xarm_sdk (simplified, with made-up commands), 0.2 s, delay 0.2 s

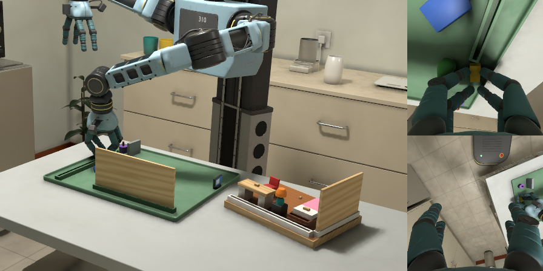R 432 -197 294, 0 0 -100, 0 100 0, 112, tips 19 -66 131, 19 66 131, -19 66 131, -19 -66 131. L 486 64 25, -14 -13 -98, 65 -76 0, 13, tips 19 15 131, 19 -15 131, -19 -8 129, -19 12 129. Base. Camera 1240 1401 577, -61 -73 -31, -78 63 6
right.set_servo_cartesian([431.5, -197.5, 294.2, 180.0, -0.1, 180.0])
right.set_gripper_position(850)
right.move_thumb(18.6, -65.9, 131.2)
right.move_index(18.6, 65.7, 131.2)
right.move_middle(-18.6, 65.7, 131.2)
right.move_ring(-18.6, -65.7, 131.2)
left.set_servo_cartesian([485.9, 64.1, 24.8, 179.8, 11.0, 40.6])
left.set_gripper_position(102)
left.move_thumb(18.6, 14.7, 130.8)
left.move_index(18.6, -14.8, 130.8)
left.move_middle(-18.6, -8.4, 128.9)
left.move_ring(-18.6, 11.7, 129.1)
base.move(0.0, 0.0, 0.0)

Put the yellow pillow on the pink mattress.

right.set_servo_cartesian([432.1, -197.4, 294.2, 180.0, -0.1, 180.0])
left.set_servo_cartesian([486.0, 64.1, 30.0, 180.0, 10.9, 40.5])
left.set_gripper_position(0)
left.move_thumb(18.6, 5.7, 127.8)
left.move_index(18.6, -2.4, 126.5)
left.move_middle(-18.6, -2.0, 126.1)
left.move_ring(-18.6, 4.5, 126.3)
